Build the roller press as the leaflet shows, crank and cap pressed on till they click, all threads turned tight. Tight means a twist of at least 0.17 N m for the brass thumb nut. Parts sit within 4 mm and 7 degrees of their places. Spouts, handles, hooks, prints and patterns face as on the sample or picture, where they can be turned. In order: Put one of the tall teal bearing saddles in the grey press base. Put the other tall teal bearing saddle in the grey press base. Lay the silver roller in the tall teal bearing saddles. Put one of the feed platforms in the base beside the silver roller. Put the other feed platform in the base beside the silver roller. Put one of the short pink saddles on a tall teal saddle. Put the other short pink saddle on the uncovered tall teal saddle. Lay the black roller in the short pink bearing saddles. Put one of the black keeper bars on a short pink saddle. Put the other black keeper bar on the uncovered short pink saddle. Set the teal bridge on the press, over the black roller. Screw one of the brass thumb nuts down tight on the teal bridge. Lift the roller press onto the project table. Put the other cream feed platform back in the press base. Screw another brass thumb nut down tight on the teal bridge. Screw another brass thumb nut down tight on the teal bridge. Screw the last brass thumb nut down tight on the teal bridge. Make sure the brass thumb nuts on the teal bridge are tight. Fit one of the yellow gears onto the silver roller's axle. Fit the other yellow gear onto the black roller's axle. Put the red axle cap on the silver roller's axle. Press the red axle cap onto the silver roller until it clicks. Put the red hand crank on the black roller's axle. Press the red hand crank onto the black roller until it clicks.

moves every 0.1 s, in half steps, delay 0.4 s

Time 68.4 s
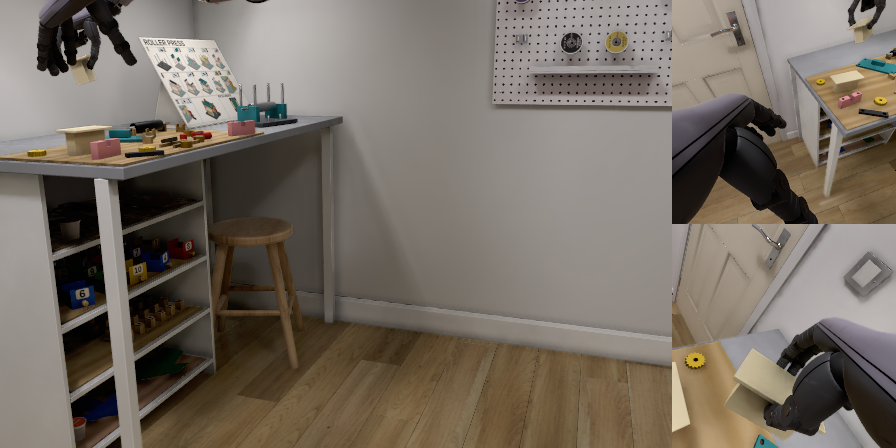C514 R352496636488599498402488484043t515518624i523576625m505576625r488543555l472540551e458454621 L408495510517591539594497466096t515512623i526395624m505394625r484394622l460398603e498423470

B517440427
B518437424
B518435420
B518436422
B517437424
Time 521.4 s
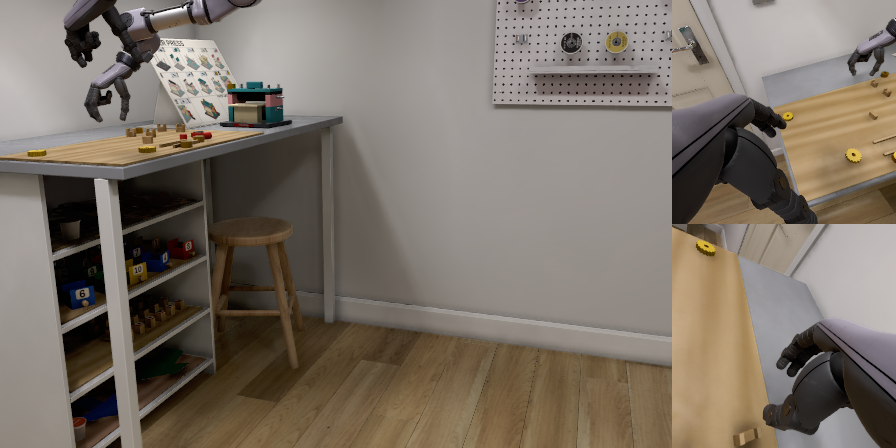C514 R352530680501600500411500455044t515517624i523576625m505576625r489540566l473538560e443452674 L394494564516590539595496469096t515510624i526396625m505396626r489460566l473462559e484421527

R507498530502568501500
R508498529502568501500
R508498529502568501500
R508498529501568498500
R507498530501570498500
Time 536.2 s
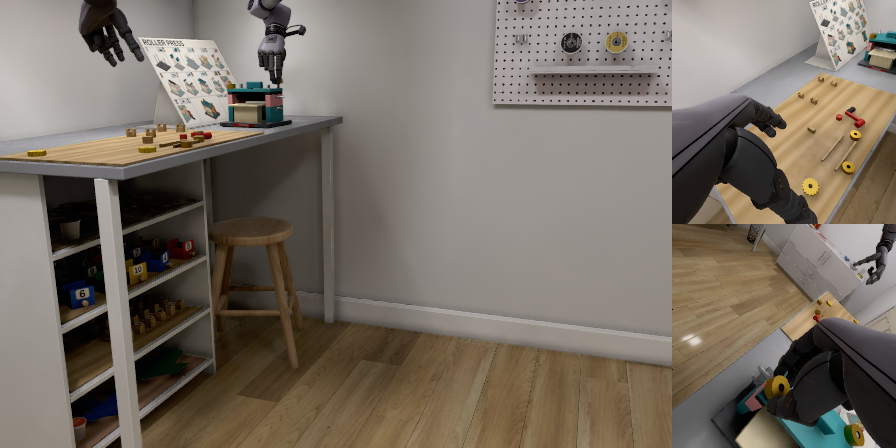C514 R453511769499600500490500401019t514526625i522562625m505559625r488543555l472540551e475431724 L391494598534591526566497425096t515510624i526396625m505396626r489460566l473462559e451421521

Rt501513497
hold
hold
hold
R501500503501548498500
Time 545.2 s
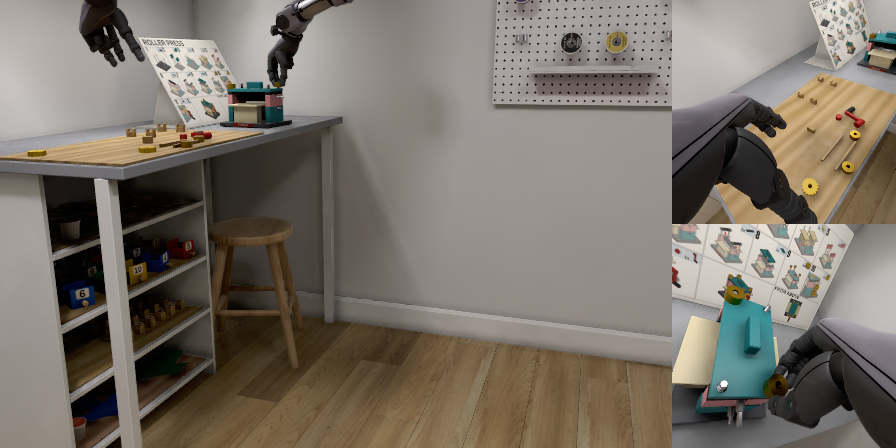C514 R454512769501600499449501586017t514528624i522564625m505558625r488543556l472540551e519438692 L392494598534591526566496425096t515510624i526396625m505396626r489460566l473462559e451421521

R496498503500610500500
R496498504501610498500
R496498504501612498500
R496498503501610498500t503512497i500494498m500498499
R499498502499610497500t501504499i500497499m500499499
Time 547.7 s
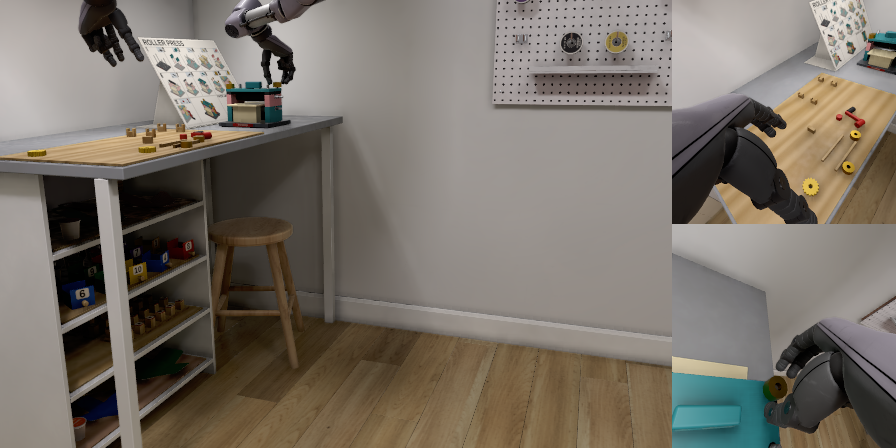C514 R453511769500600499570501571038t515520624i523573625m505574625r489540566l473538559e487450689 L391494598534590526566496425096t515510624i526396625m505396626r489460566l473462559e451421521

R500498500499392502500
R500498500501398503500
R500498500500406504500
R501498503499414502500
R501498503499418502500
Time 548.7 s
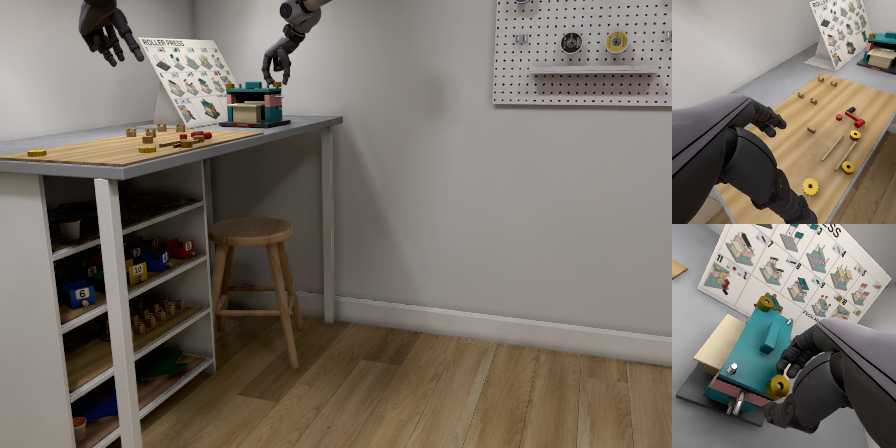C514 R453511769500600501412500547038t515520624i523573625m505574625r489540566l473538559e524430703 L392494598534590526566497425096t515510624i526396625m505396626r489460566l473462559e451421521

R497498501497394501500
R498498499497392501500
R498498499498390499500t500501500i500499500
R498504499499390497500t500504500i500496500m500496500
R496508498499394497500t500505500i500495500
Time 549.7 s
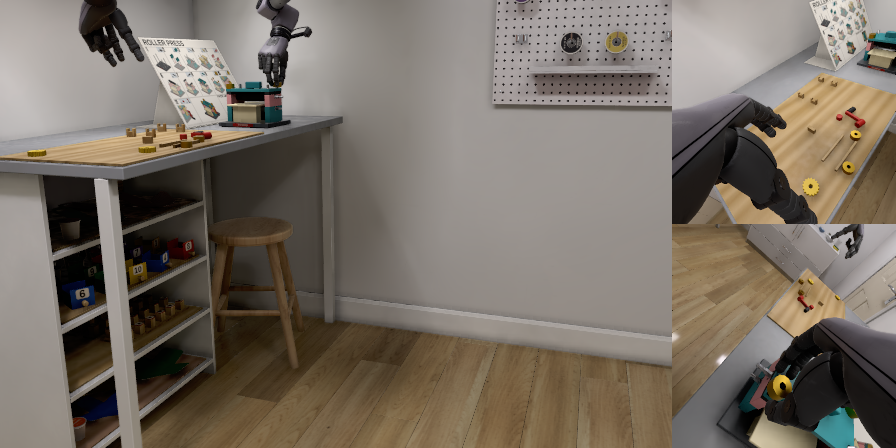C514 R453512770498600501477501403032t515523624i523570625m505571625r489540566l473538559e477430725 L391494598534591526566497425096t515510624i526396625m505396626r489460566l473462559e451421521

Ri500499500m500496501
R498500499500504500500m500496501
R497500501500536500500i500501500m500495500
R499502502500578500500t500506499i500496499m500499499
R504500502500604500500t501512497i499493498m500497497r500500498l500500498
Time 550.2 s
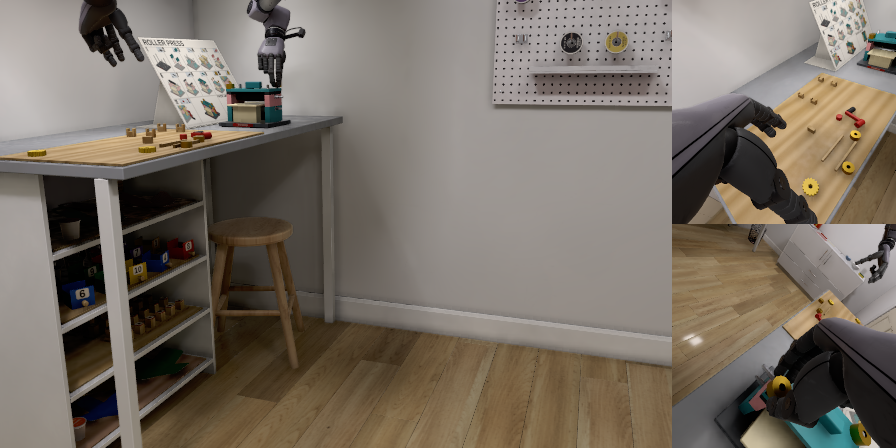C514 R453512769500600500490500400023t515526624i522564626m505565625r489540566l473538559e471429726 L392494598534590526566497425096t515510624i526396625m505396626r489460566l473462559e451421521

R502500501499608502500t502517495i499490497m500494496r500500497
R500498500499610502500t502514496r500500497l500500497
R503498499501612503500m500493497r500500497
R503498499501608503500r500500497l500500498
R503498499501604503500t502514497r500500497l500500498
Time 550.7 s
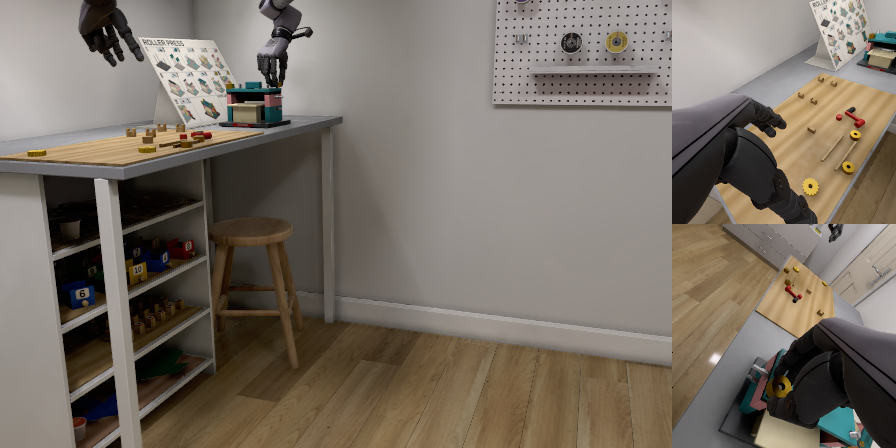C514 R452513769501600501446501416020t514527624i522563625m505562625r489540565l473538559e486431723 L392494598534590526566496425096t515510624i526396625m505396626r489460566l473462559e451421521

R503500499501596503500r500501497l500500498
R501498498501586503500
R501498498502582501500i499490497r500501498l500501498
R501498498502584501500
R501498498502586501500
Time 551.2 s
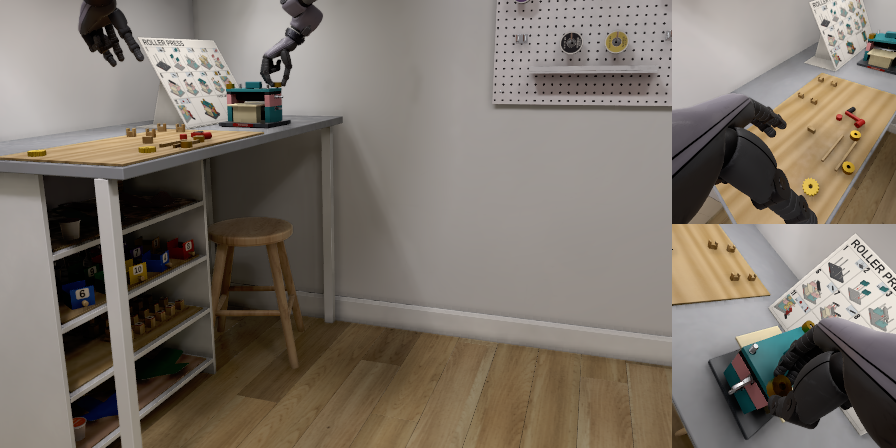C514 R452513769501600500400501499019t514528624i522563625m505562625r489540560l473538555e517428713 L391494598534590526566496425096t515510624i526396625m505396626r489460566l473462559e451421521

R499498497502590501500r500501499l500501499
R498498499502598501500
R497498501503606499500
R499498502503610499500
R499498502503612499500
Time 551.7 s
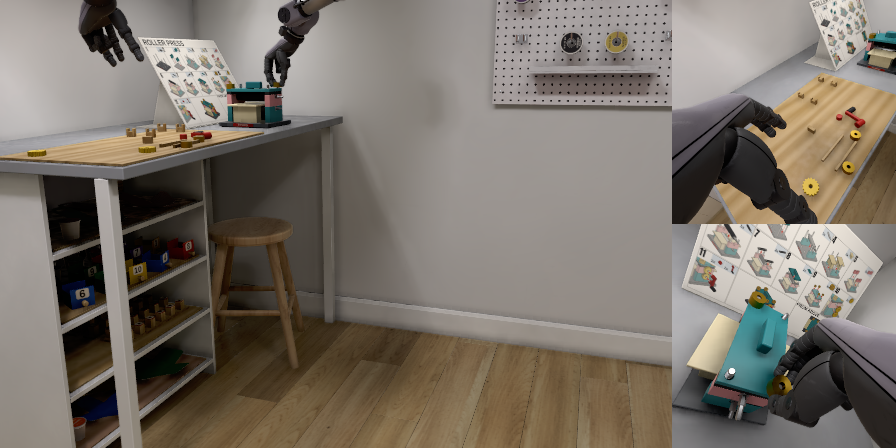C514 R453513769500600499427501569019t514529624i522563625m505562625r488541557l473539552e521435697 L391494598534591526566496425096t515510624i526396625m505396626r489460566l473462559e451421521

R498498499501608498500
R497498501501610498500
R497498501501608498500
R497498501499610497500
R497498501498610499500
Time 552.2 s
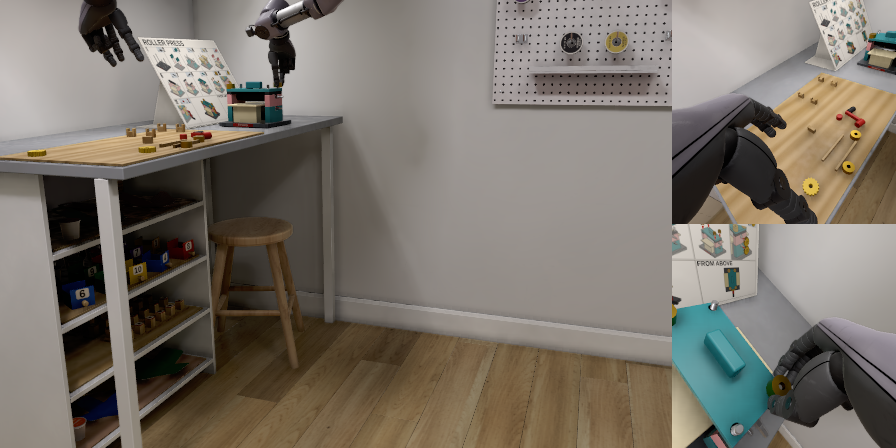C514 R453513769499600500514501599019t515528624i522563625m505562625r488542556l472539552e504447686 L392494598534591526566497425096t515510624i526396625m505396626r489460566l473462559e451421521

R497498501498610499500t502509498i500494499m500496499
R496498500499608497500t500501500i500499500m500499500
R496496500499594497500t500499500i500501500m500501500
R497496501498550499500
R498498499500516500500t500499500i500500499m500500499
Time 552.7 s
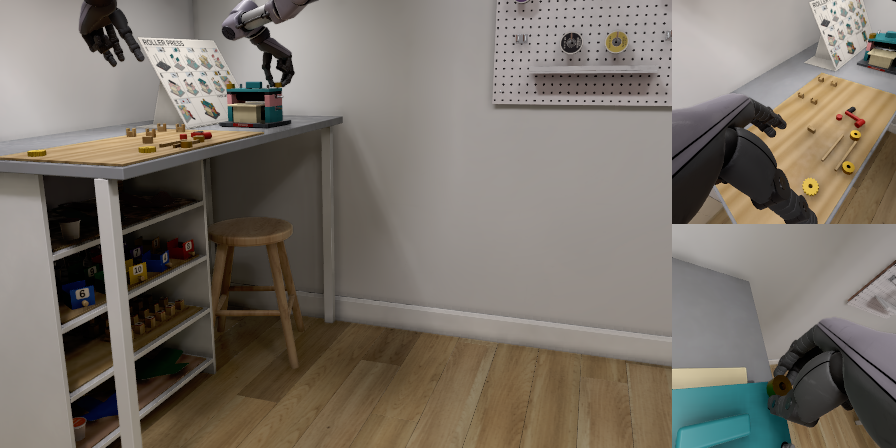C514 R453513769499600500591501541019t514528624i522563625m505562625r488542556l472539552e478449694 L392494598534591526566497425096t515510624i526396625m505396626r489460566l473462559e451421521

Rt500498500
Rt500496500i500503499m500503499
Rt501493500i501508500m500508500r500499504l500499503
Ri501509500m500509500r500499505l500499505
Rt501497500i500505500m500505500r500499505
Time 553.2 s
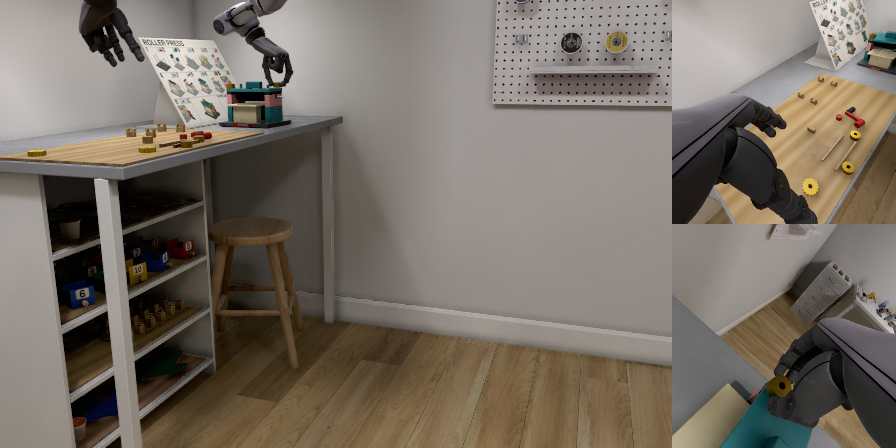C514 R453512769500600500598500480023t514527624i522566626m505565625r488542556l472539552e466443706 L392494598534590526566497425096t515510624i526396625m505396626r489460566l473462559e451421521

Ri500501500m500501500r500499505l500499504
R499498502498474499500i500499500r500499504l500499503
R499492502498428499500r500499503
R500492500500394500500l500500501
R502498496500382500500r500500501
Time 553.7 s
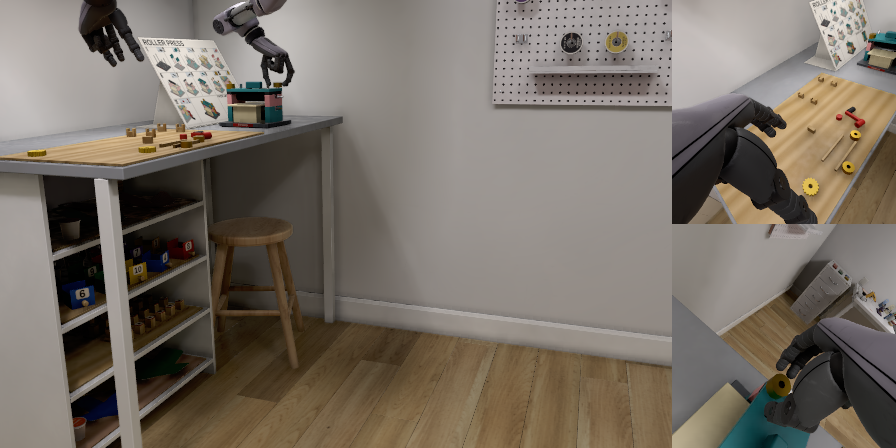C514 R452512769500600500598500480039t515520624i523575625m505574625r488541561l473538556e466443706 L392494598534590526566497425096t515510624i526396625m505396626r489460566l473462559e451421521

R501500498500380500500
R500500500502382501500
R502498501501382503500
R503498499501380503500
R500498500501382503500
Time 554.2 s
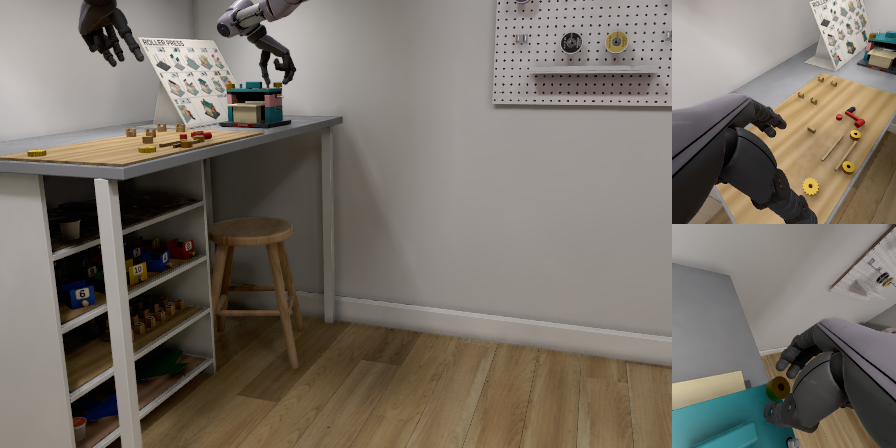C514 R452511769500600499589500545038t515520624i523574625m505573625r489540566l473538559e479449694 L392494598534590526566496425096t515510624i526396625m505396626r489460566l473462559e451421521

R500500500501380503500
R500500500499386502500
R500498500498400504500
R499496502500406504500
R501498503501410503500
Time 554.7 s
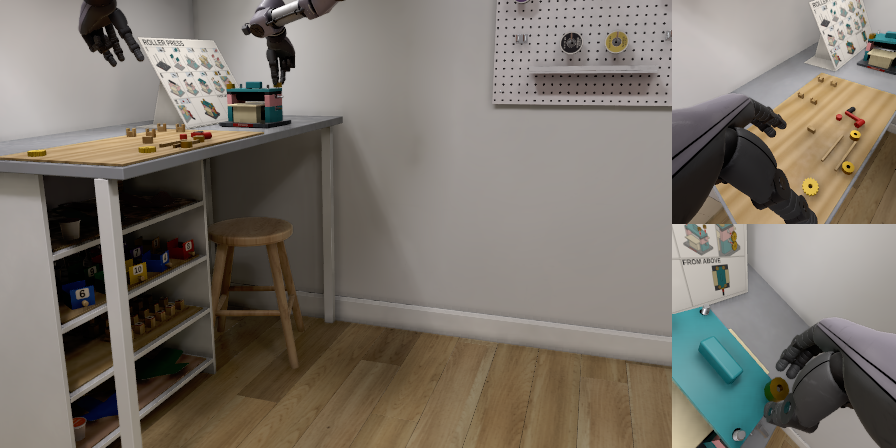C514 R452511769501600499502501600038t515520624i523574625m505573625r489540566l473538559e507446687 L392494598534590526566496425096t515510624i526396625m505396626r489460566l473462559e451421521

R501500503499416502500
R499500502497418501500
R499498502497416501500
R499496502497414501500
R500496500497406501500
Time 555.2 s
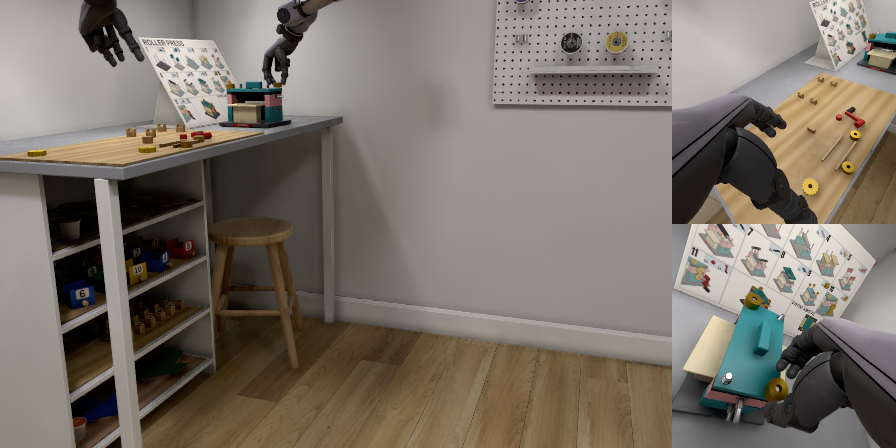C514 R452511769501600500420501560038t515520624i523574625m505573625r489540566l473538559e523433699 L392494598534590526566497425096t515510624i526396625m505396626r489460566l473462559e451421521

R497496501496394503500
R497496501496386503500
R496496500497384501500
R498500499498382499500t500503500i500497500m500498500
R498506499498380499500t500505500i500495500m500496500
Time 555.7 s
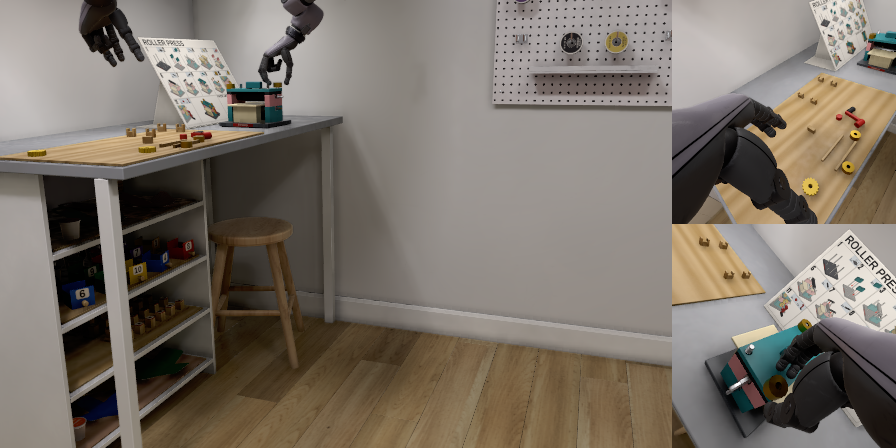C514 R453512769501600501401502485038t515520624i523574625m505573625r489540566l473538559e515427715 L392494598534590526566497425096t515510624i526396625m505396626r489460566l473462559e451421521

R497506496496400498500t500505500m500496500
R496502496497444496500t500504500i500495500m500496500
R499500497t500504500i500495500m500496500
Rt500504500i500495500m500496500
Rt500504500i500501500m500496500
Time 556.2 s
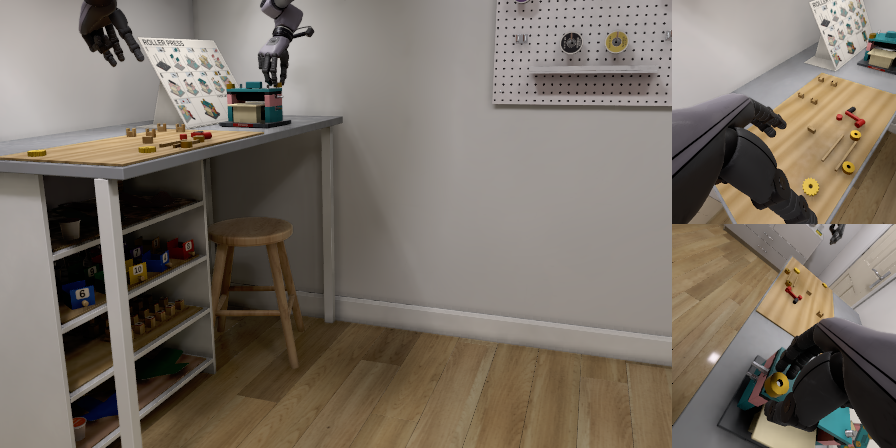C514 R453512770499600501466500406033t515522624i523571625m505571625r489540566l473538559e479430725 L392494598534591526566497425096t515510624i526396625m505396626r489460566l473462559e451421521

Rt500504500m500496501
Rt500499500m500496501
R500500500500518500500t500502499i500496499m500499499
R503502499502564501500t500509498i499493499m500497498r500500498l500500499
R504502500502600501500t501515496i499491498m500495497r500500497l500500497
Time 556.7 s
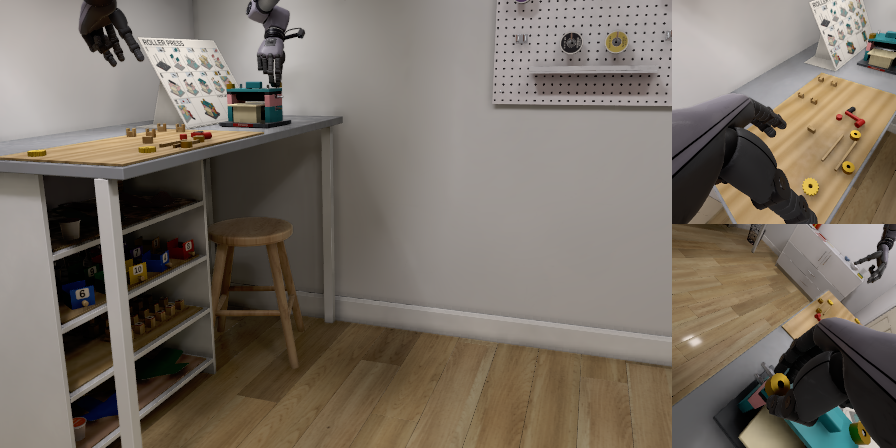C514 R452513769500600500490500400022t515528624i522567626m505565625r489540566l473538559e469429726 L392494598534591526566497425096t515510624i526396625m505396626r489460566l473462559e451421521

R505500498500616500500t502515496i499491498r500500497
R503500499499620502500t504515496i499490498m500494498r500500497l500500498
R502500496498622504500r500500497l500500498
R502500496498614504500i499490497r500500497l500500498
R500500496501602503500m500496498r500500497l500500498
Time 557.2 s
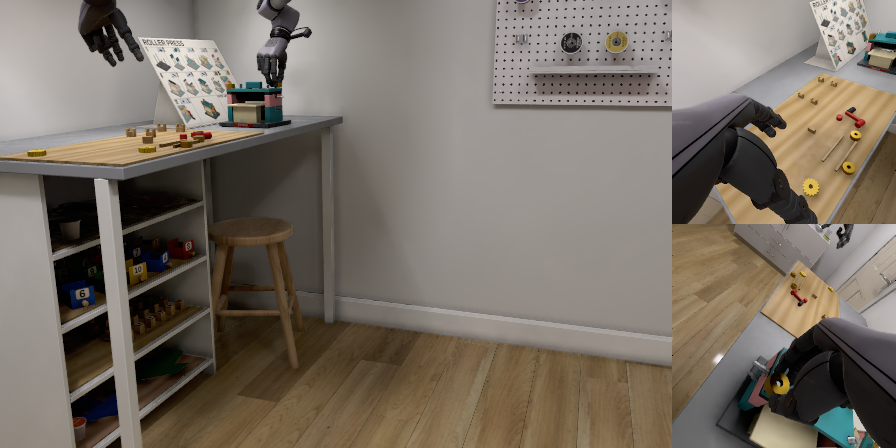C514 R452513770500600501451501413018t514531624i522566625m505562625r489540564l473538558e484431724 L392494598534590526566496425096t515510624i526396625m505396626r489460566l473462559e451421521

R500500496501592503500
R498500495501588503500r500501498l500501498
R497500496501584503500
R496500496501584503500
R495498497502586501500t504516495i499491498m500497499r500501498l500501499
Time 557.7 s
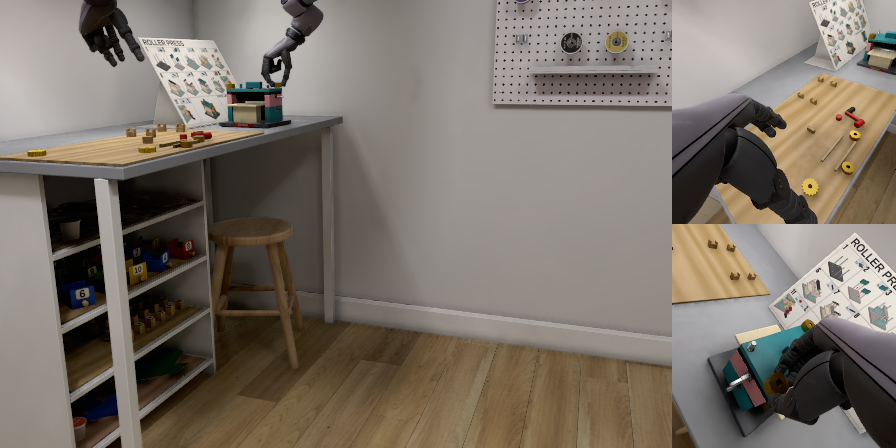C514 R453513770502600500400502498017t514530624i522565625m505560624r489540559l473538554e517428713 L392494598534590526566496425096t515510624i526396625m505396626r489460566l473462559e451421521

R495498497502590501500
R494500499504594502500
R493500501502604501500t505516495r500501500l500501499
R495498502503616499500
R495498502503618499500
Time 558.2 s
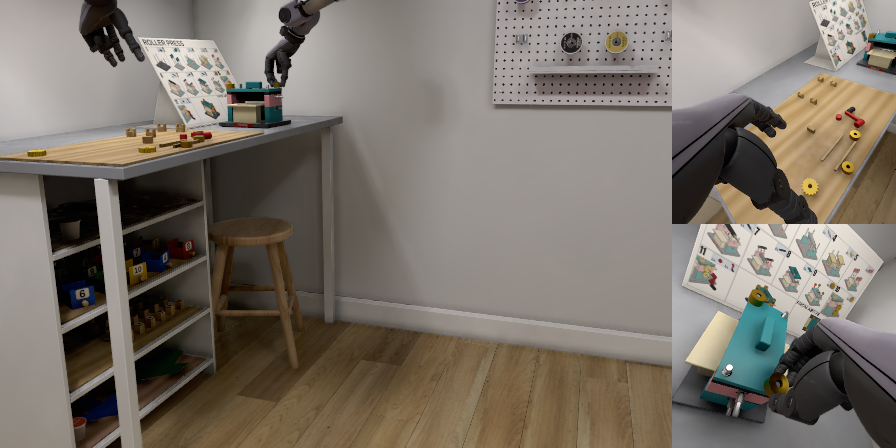C514 R453513769501600499428502569017t514530624i522565625m505560624r488541557l473539552e521435697 L392494598534590526566496425096t515510624i526396625m505396626r489460566l473462559e451421521

R495500502503620499500
R496498503501618498500
R496498503501618498500
R499498502499620497500
R499498502499620497500t502511497i499493498m500498499
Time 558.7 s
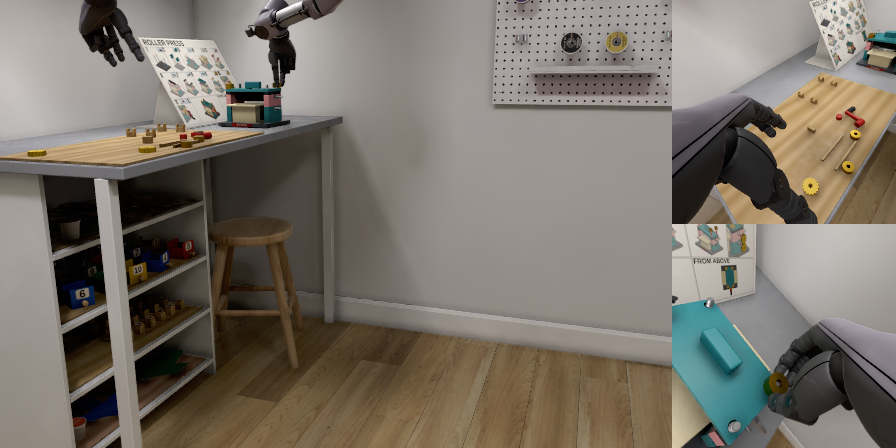C514 R453513769499600499517501598017t515530624i522565626m505560624r488543556l472540551e504447686 L392494598534591526566496425096t515510624i526396625m505396626r489460566l473462559e451421521

R500498504499620497500t501503500i500498500m500499500
R503498504499610497500t500499500i500501500m500501500
R504496502499566497500
R504498502499524497500i500502500m500501500
Rt501501500i500502500m500501500
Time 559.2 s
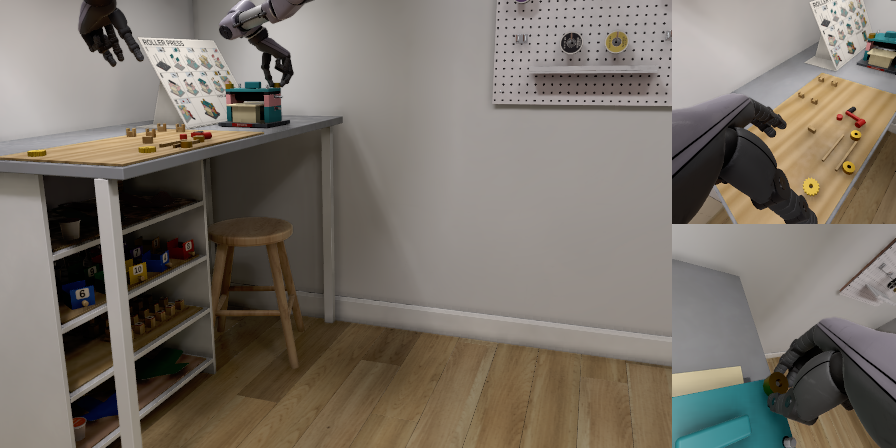C514 R452513769499600500595501531018t515530624i522565626m505560624r488543556l472540551e476448696 L391494598534591526566497425096t515510624i526396625m505396626r489460566l473462559e451421521

Rt501499499i500504500m500504500
Rt502495499i501506499m500509500r500499503l500499503
Rt502493499i501506500m500510501r500499505l501498505
Rt501494500i500503500r500499505l501498506
Rt500498500r500499505
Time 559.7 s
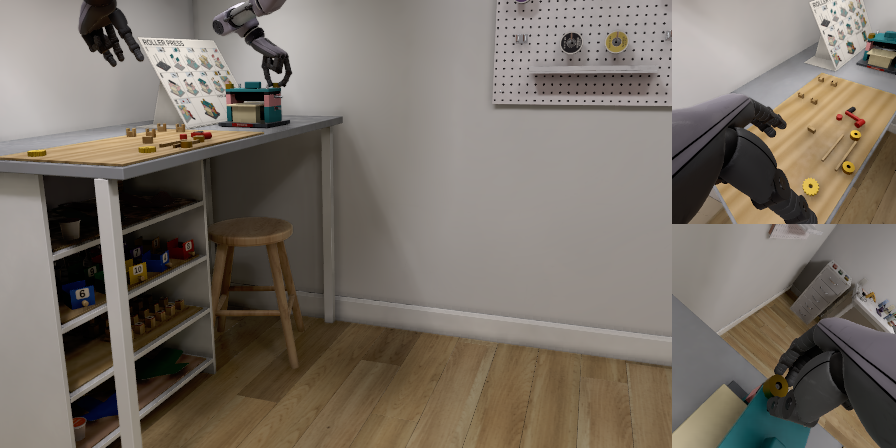C514 R452513769500600500598500480023t514526625i522567626m505561624r488543556l472540551e466443706 L391494598534591526566497425096t515510624i526396625m505396626r489460566l473462559e451421521

R500498500500482500500m500502500r500499505l500500503
R499494502499438502500t499501500m500501500r500499504l500500502
R499492502499400502500
R500494500500382500500
R500498500500382500500
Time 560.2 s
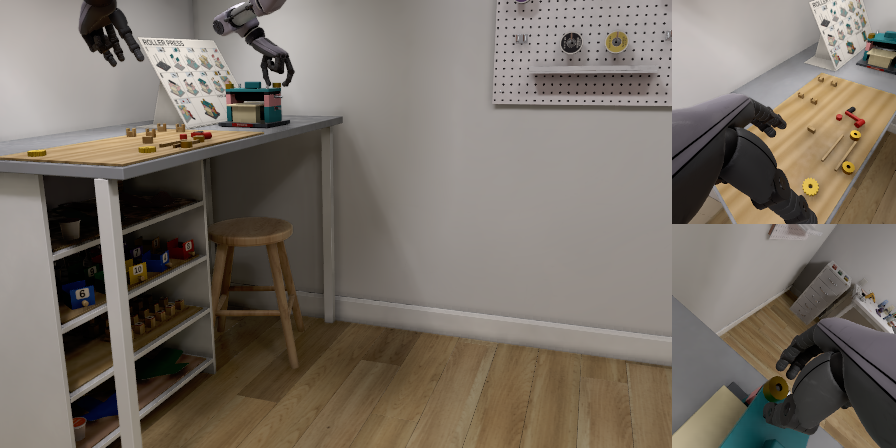C514 R452513769500600500598500480039t516519624i523574626m505572625r489541562l473538557e466443706 L392494598534590526566497425096t515510624i526396625m505396626r489460566l473462559e451421521

R500500500502380501500
R500500500502382501500
R501500498502382501500
R500500500501382503500
R500500500499380502500
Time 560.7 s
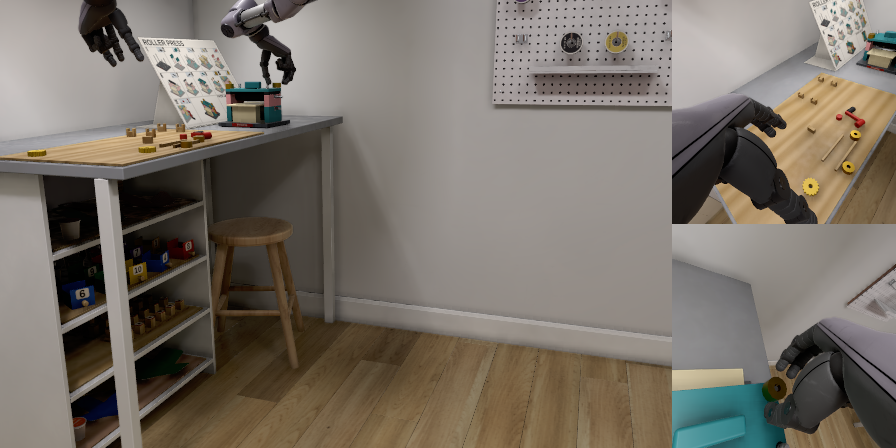C514 R452511770500600499580501560039t515520624i523574626m505573625r489540566l473538559e483449692 L391494598534590526566496425096t515510624i526396625m505396626r489460566l473462559e451421521

R498498499499382502500
R500496500500394504500
R500498500500404504500
R499498502498412504500
R499498502499414502500
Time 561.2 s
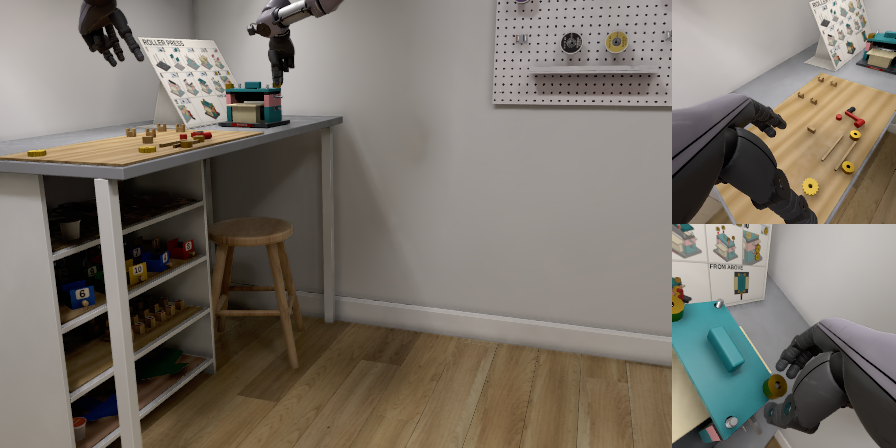C514 R452512770502600499484501599039t515520624i523574626m505573625r489540566l473538559e511444688 L392494598534590526566496425096t515510624i526396625m505396626r489460566l473462559e451421521

R501498503499418502500
R499500502497418501500
R499498502497414501500
R497496501499410502500
R497496501497398501500
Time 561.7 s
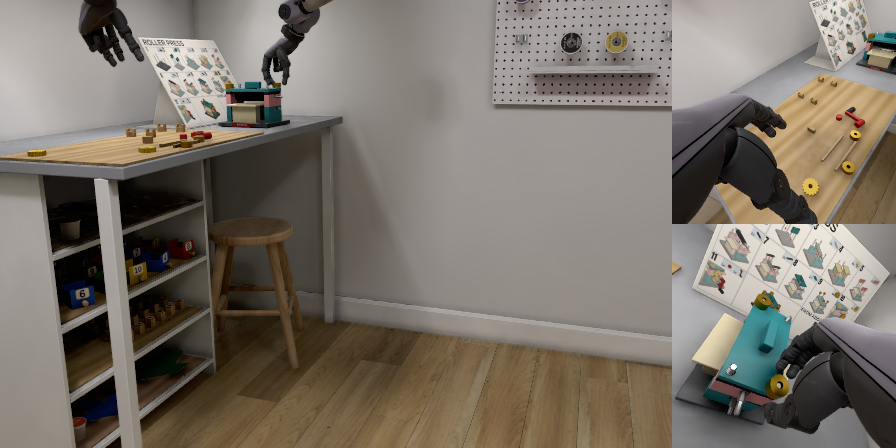C514 R453512770501600500413501550039t515520624i523574626m505573625r489540566l473538559e523431703 L392494598534590526566497425096t515510624i526396625m505396626r489460566l473462559e451421521

R497498501497388501500
R497496501497382501500
R498500499498380499500t500502500i500497500m500498500
R496504498496382498500t500505500i499495500m500495500
R496506496496394498500i499494500
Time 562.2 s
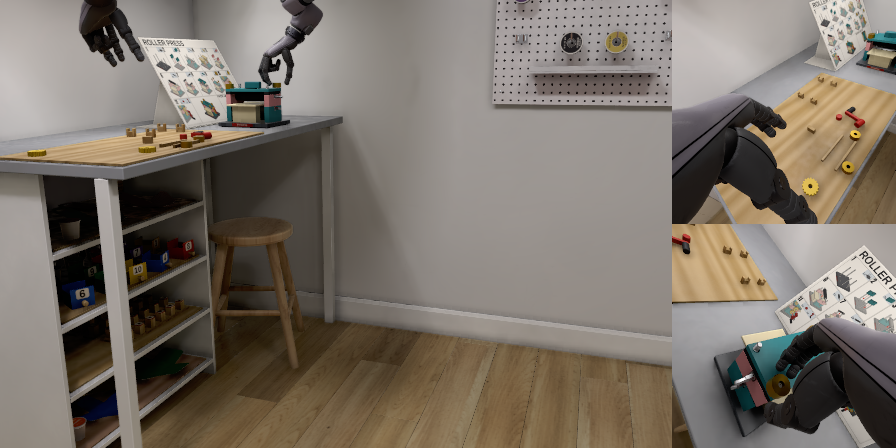C514 R453512770501600501405501470039t515520624i523574626m505573625r489540566l473538559e511428717 L392494598534591526566497425096t515510624i526396625m505396626r489460566l473462559e451421521

R494502495496434498500t500504500i499494500m500495500
R499500497497474496500t500503500i499494500m500495500
Rt500503500i499494500m500495500
Rt500504500i499494500m500495500
Rt500504500i500499499m500499500
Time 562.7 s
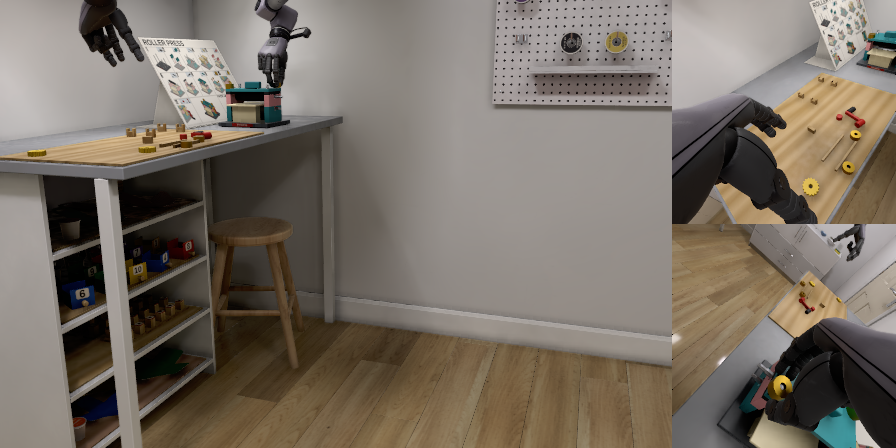C514 R452513770499600500479500402030t515524624i522569626m505569625r489540566l473538559e474429726 L391494598534591526566497425096t515510624i526396625m505396626r489460566l473462559e451421521

Rt500504499i500497499m500499499
R497500501502512501500t501509498i500494498m500496498r500500498l500500498
R497502501502554501500t501515496i499491497m500492497r500500497
R497502501502594501500i499490497r500500497l500500497
R497500501502616501500t501515496i499490497r500500497
